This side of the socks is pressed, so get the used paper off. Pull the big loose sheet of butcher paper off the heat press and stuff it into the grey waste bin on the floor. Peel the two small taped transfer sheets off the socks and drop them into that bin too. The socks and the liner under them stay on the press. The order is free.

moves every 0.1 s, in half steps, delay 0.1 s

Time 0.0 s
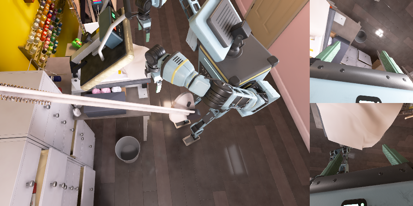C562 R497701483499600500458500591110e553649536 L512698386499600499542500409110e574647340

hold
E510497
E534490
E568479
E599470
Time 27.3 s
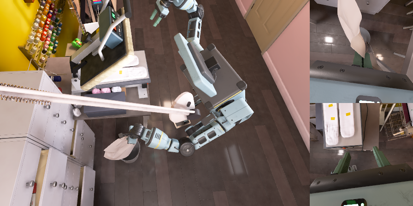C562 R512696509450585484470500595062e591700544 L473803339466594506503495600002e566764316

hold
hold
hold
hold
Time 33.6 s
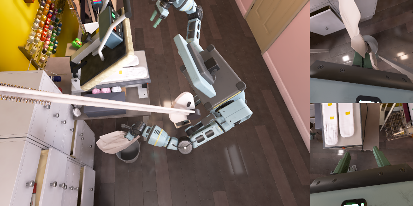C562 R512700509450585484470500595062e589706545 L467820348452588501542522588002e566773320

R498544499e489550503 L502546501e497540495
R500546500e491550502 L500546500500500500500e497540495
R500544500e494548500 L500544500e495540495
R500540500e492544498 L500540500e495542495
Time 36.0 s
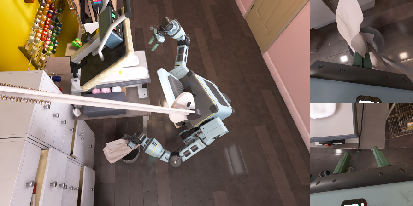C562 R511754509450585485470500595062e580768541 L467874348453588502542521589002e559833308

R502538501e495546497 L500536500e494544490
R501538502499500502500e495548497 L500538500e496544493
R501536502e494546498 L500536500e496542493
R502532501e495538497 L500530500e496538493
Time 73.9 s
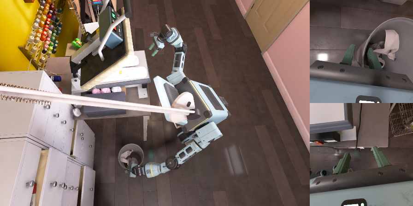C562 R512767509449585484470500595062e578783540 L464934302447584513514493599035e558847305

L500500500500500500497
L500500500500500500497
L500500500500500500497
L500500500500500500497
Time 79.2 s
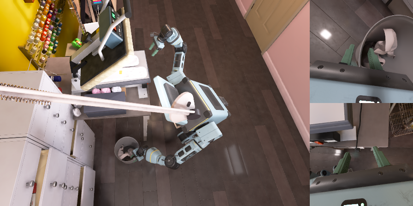C562 R512767509449585484470500595062e578783540 L474934325451584474444493583038e556845306

L502482501
L504464501
L504446501e499464471
L506438502500502500500e498458468
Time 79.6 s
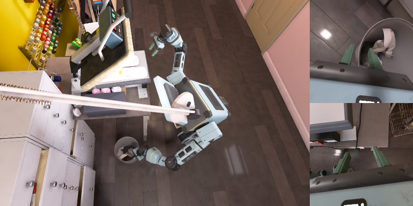C562 R512767509449585484470500595062e578783540 L474926325451583474444493582038e556841302

L505436505500504500500
L501440504498508501503
L494444507495518503500
L489448512495526505500
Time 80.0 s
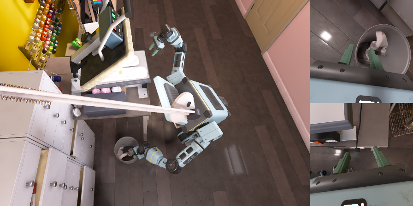C562 R512767509449585484470500595062e578783540 L474913326449583477450494587041e557833296

L484448512494530507500
L484450512492534508504e501460482
L484450512492534508500
L486450513492532506500
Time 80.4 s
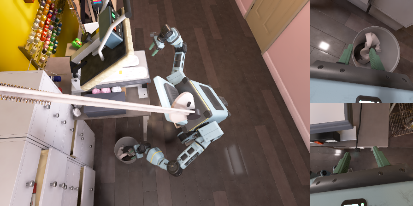C562 R512767509449585484470500595062e578783540 L471902329440578485473497596045e557825292

L489460512495526505500
L490470508497520505500
L495484503498512501500
hold
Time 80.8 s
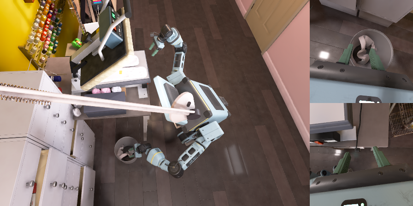C562 R512767509449585484470500595062e578783540 L469895331436577492488500599045e558821290

L499500502500500500500
hold
L500500500
R500494500 L500494500e512516495
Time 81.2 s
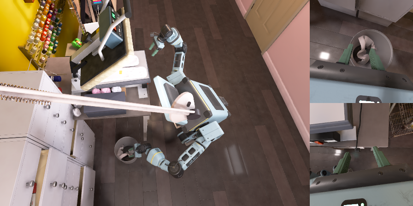C562 R512767509449585484470500595062e578783540 L469895331436577492488500599045e558821290

R502482501e498484501 L500480500e528540495
R504468501e497470503 L499464498499500502500e537544499
R504454501e497458503 L499448496e536530505
R502444501e496448501 L499438498e532518511
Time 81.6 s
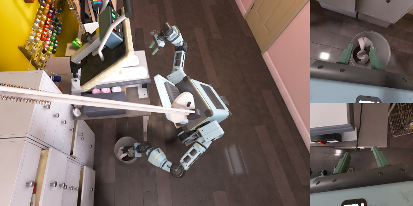C562 R512760509449585484470500595062e578776541 L469888331436576493488500599045e564828290

R500448500e497452503 L499446498e523504514
R500458500e500458506 L499456498499500502500e519492515
R500460500e502460507 L498458499e516488519
R500458500498502501500e500458506 L498456499e515486521
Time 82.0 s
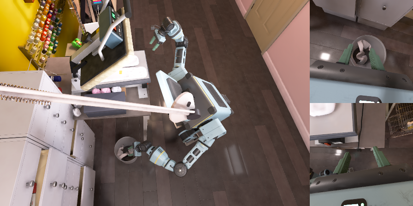C562 R513749509449585484470500595062e577766541 L469877331436576493489500599045e569827293

R500460500e500460508 L500462500e515486522
R498462499500500500500e498458508 L501464498500498500500e516488525
R496466499e498460508 L501468498e517490529
R496478499e497470510 L498482499e517494531
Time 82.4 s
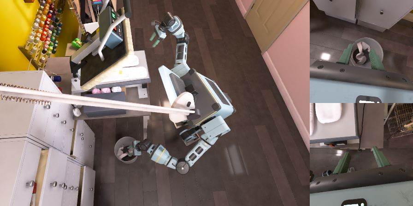C562 R512741509449585484470500596062e577757543 L469869331436576493488500599045e573824298

R496494499 L500498500e510508523
Le506512510
hold
hold
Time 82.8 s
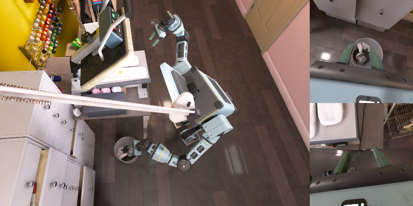C562 R512740509449585484470500596062e577756544 L469869331436576493488500599045e574825301

hold
R500500500501500498500 E496499
E479494
E455488
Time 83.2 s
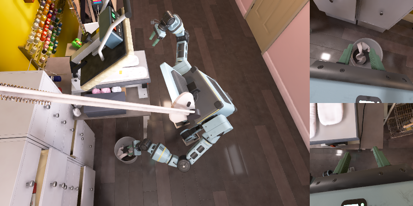C562 R512740509450585484470500596062e577755544 L469869331436576493488500599045e574825301

E440484
E447486
hold
hold
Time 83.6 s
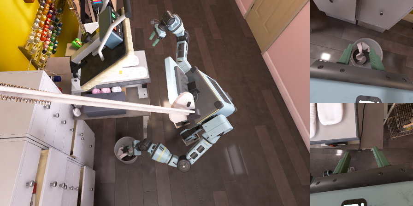C562 R512740509450585484470500596062e577755544 L469869331436576493488500599045e574825301

hold
hold
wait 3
R490498494500500502500 L502484502504502496500
R478498484500500504500e500486496 L506466506510502494500
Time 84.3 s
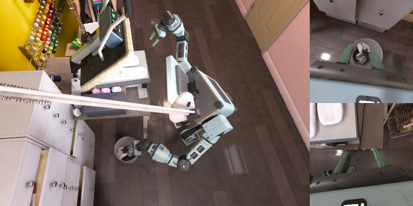C562 R512740509450585484470500596062e576755544 L469868331436577493488499599045e574825301

R460498474498500504500e490480494 L510442510520502490500
R446496464498500506500e474478494 L514420516528504486500
R428496454498500508500 L516398520534506482500
R420494448498500510500 L518382522540508480500
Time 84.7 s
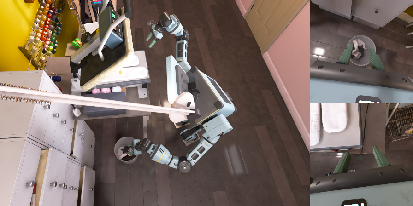C562 R502739502446583484470500596062e571750542 L471854334443582507490484598045e572818297

R414496446496500510500 L520374522542508478500
R414500446496500510500 L522374524542506476500
R414504448496498508500 L518378530542506476500
R414504448498498508500 L514380532544504476500
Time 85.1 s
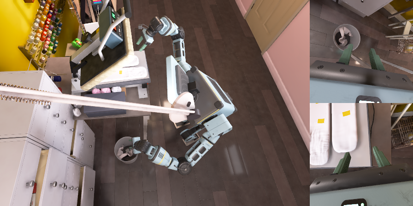C562 R483739491441579482470500595062e560743539 L476827339458583536489456589045e567807295

R412504448498500508500 L510384538544502474500
R414504448498500508500 L506388544544502472500
R418506454496500508500e462460466 L500392548542500470500
R420506458 L498394550542500470500
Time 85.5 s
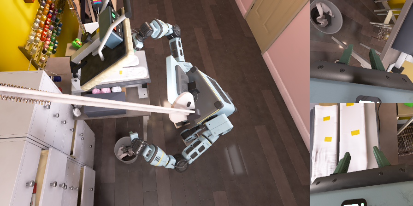C562 R464740480438576481470499595062e551734531 L478802348474573563478432570045e558796301

R424506464498500504500 L498394550542500470500
R426506466 L496394550542498470500
R430506470 L492390552540498472500
R434506472 L490386554538498474500
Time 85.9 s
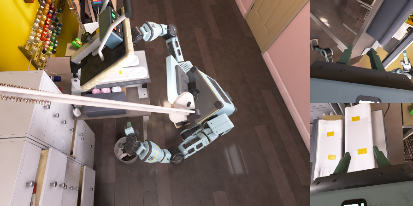C562 R448742472437575480470500595062e541727523 L477778359488555583460421546045e550785311

R440506476500500502500 L486382556536498476500
R448506480 L484384556534500478500
R462504486 L486396550528500482500
R478502492 L486412544524498484500
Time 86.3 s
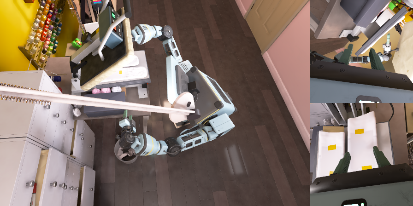C562 R435743467436575480470500595062e533724515 L474753371496533594446420525045e545769324

R490500496 L490436530518498488500
L492458520510500492500
L496480508504500496500
hold
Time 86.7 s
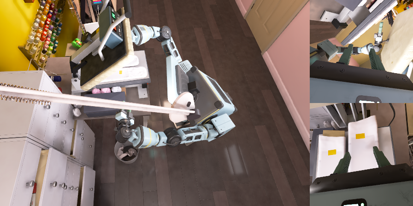C562 R433743466436574480470500595062e532724514 L472741377497523597439423516045e545758332

L498502498
hold
R500500500
R500502500
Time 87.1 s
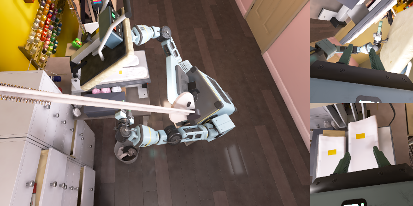C562 R433743466436574480470500595062e532724515 L472741377497522597439423516045e545758332

R494512498
R488524496
R486532496 L500500500
R488532496
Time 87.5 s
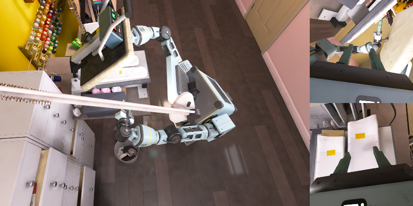C562 R432747465436574480470500595062e531725515 L472741377497522597439422516045e545758332

R494526498
R498518500
R498514500
R498514500
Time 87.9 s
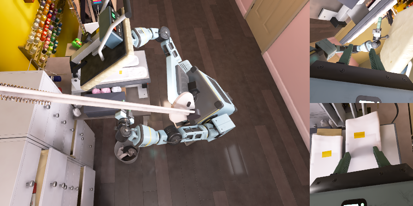C562 R431750465435573480470500595062e530726515 L472740377497522597439422516045e545758332

hold
hold
R500512500500500500490
R500510500498500502490
R500508500498500502490
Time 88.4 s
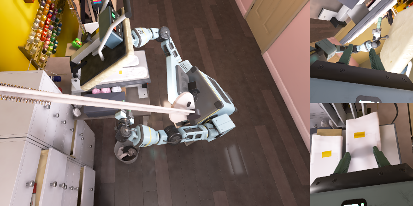C562 R431750465434572480470499595052e531727516 L472741377497522597439422516045e545758332

R500508500500500502490
R500506500500500502490
R500506500498500500490
R500506500498500502490
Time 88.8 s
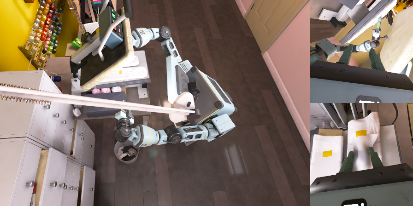C562 R431750465432570479470499595034e532727517 L472741377497522597439422516045e545758332

R500504500498500502490
R500504500500500502490
R498502500500500504490
R500496500498502506500e510498504
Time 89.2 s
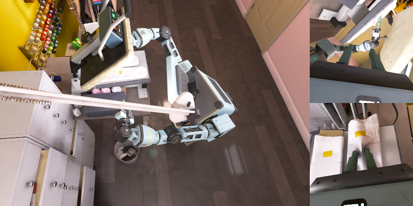C562 R431750465430568478469499595015e532728518 L472741377497522597439422516045e545758332

R500490502496502510500e514498508
R500484502496500512500
R502482500496500514493
R500488500496500512493
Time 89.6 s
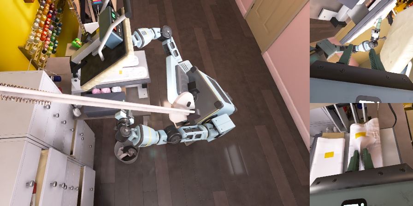C562 R431748465425562477470500595006e535728521 L472740377497522597439422516045e545758332

R500494500496500510495
R500496500498500508500
R502498500498500506500
R500500500498500506500
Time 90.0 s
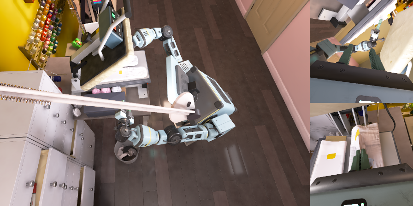C562 R431746465421556475470500595001e537730523 L472741377497522597439422516045e545758332

R500500500498500506500
hold
hold
hold
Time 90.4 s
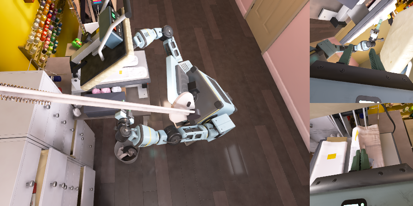C562 R431746465419553475470500595001e537730523 L472741377497522597439422516045e545758332

R500496500498500504500
R502492500498500508500
R504488502496500514500
R504482502494500518500
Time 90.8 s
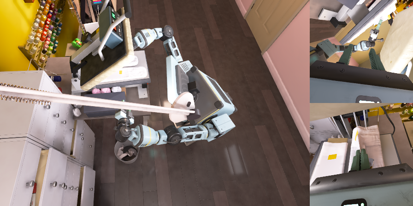C562 R432745465416548474470500595001e538731525 L472741377497522597439422516045e545758332

R504478502492500520500
R504476502492500522500
R506476502494500524500
R508474502494500522500
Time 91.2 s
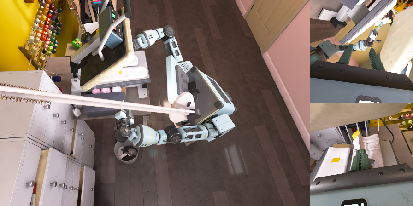C562 R433739465410532472470500595001e541735529 L472741377497522597439422516045e545758332

R510472502492500522500
R512470502492500522500
R512472504494500522500e502532518
R510474504494500520500
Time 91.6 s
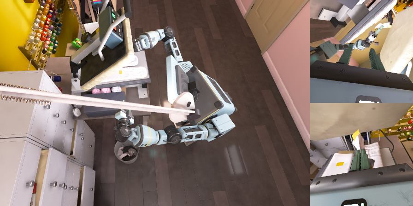C562 R435733466406516470470500595001e542742533 L472741377497522597439422516045e545758332

R508480504494500516500
R504488502496500512500
R502494502
R500498500
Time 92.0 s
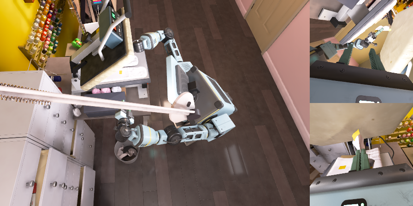C562 R437730466405507470470500595001e542746535 L472741377497522597439422516045e545758332

hold
hold
R502494498500500496500 L500498502498496500500
R508488494504500490500 L502496504496492500500
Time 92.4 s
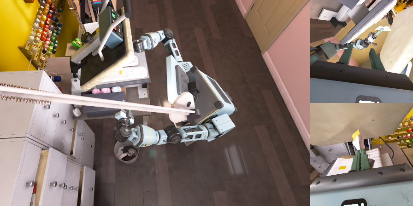C562 R437730466405509470470500595001e542745535 L472740377496523597439423516045e545759331

R520478484510500486500 L504496506494488502500
R528474470514496482500 L506494510490484502500
R536482450524488486500 L508492514488480502500e500532474
R540494432534480494500 L508492516486478502500
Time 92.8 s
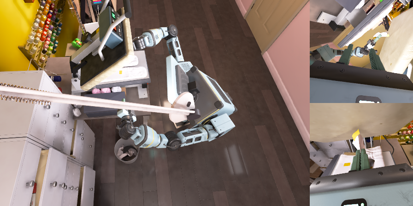C562 R443725460408522468466492594001e548731528 L473739380485530594438423514045e545767324

R544508418540476502500 L508494514488480502500
R546514410544472506500 L508492514488480500500
R546518408546468508500e500462466 L506494514488478500500
R546520410546468508500e494466464 L508492516486480502500
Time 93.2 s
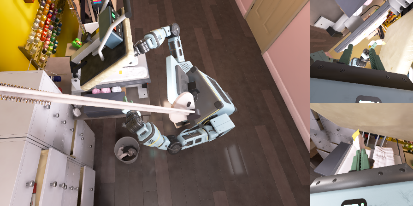C562 R452728441414531459449463578001e549722521 L475738383470538587436424512045e546769320

R544526414546468510500e478484472 L508492514486480502500
R542536418544468508500e468490474 L506492514488480502500
R538540424544468508500e462494474 L502496514490484502500
R538542426546470510500e466488466 L500500514492488500500
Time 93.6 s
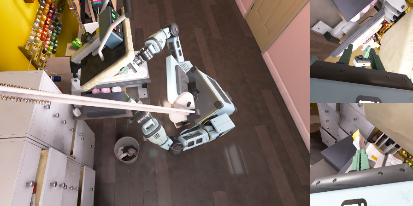C562 R461735423422541453438437547001e543718515 L476736386457546578436424510045e548766317

R536544428544470508500e464490464 L494506516
R534540434540472506500e460494464 L490510520498498500500
R526530452530480506500e462502474 L486514522
R518518470520486504500e468506484 L488512522
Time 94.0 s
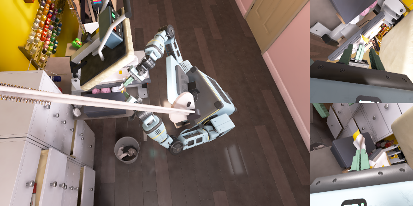C562 R468743409429551452436425514001e535717507 L474738390455548575436424510045e547766320

R508508486e482506494 L488512520
L490512518
R500500500 L492510514
R500500500 L494504510
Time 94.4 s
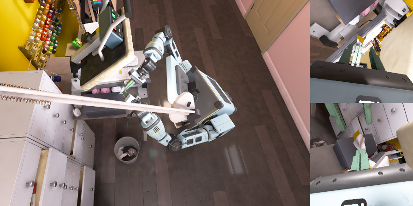C562 R469744407430553452436424510001e533717506 L472741394455548576436424510045e546766322

hold
hold
hold
L492510508
L482520520500500500492
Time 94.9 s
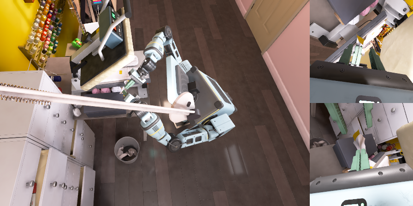C562 R470744407430553452436424510001e533717506 L471741395455548576436424510045e545767323

L478524528
L480524528500500500486
L484518524
L488512518
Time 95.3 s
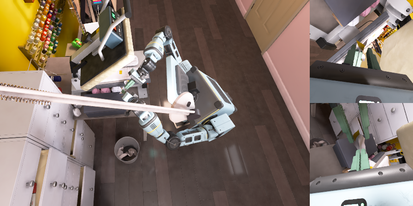C562 R470744407430553452436424510001e533717506 L467746400455548575436424510024e544768328

L492506510
hold
hold
L502500500500500500485
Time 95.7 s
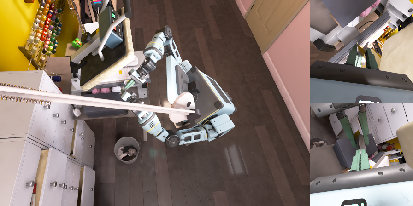C562 R469744407430553452436424510001e533717506 L465747402455548575436424510024e543768329

hold
L500500502
L498500502
hold
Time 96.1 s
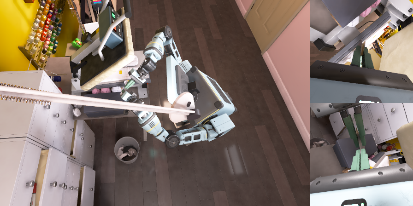C562 R469744407430553452436424510001e533717506 L466747402455548575436424510007e543768329

hold
L500500500500500500495
hold
R502502498502498500500 L498500500
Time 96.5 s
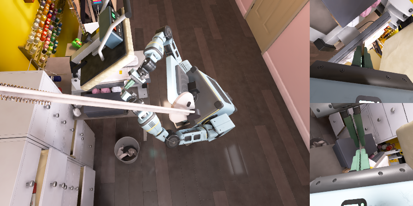C562 R469744407430553452436424510001e533717506 L466747402455548575436424510002e543768329

hold
hold
L498500502
hold
hold
R504502500500498500518
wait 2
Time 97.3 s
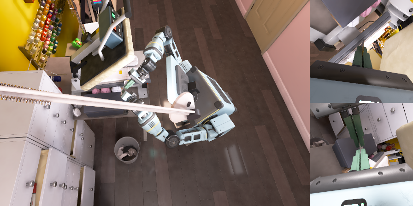C562 R469744407430553452436424509009e533718507 L466747402455548576436424510002e543768329

hold
R500498500500500500519
hold
R502498502500500500519
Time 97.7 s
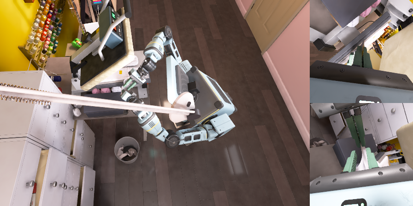C562 R470744407430553452436424509038e533718507 L465747402455548575436424510002e543768329

R506496502
R512492506500500500508 L500498498
R520484510 L502498496
R524478518498502498500 L504496486
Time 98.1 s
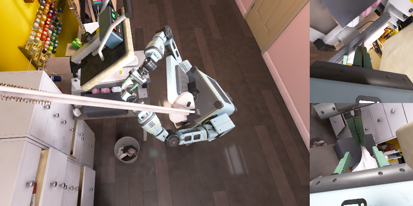C562 R472743408430553452436423509061e535718508 L465747402455548575436424510002e543768329

R524476522496506496500 L506492472
R510480528492514492500 L508492450498500502500
R490486530484522484500 L512498430494502504500
R474492534480530480500 L512516412484506506500
